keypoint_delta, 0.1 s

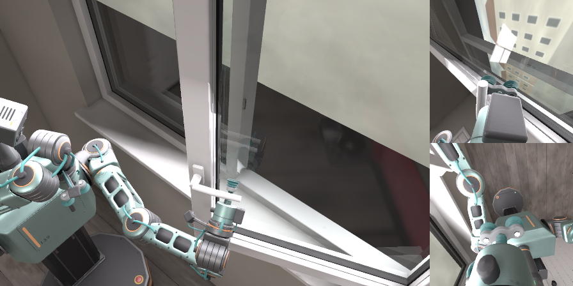R -355 791 492, 0 100 0, -63 0 -77, 40. L 47 742 502, 28 -59 76, 11 81 58, 40. Camera 2160, 0 77 64, 100 0 0

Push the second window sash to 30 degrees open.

R501500500 L485498477507505498507504500
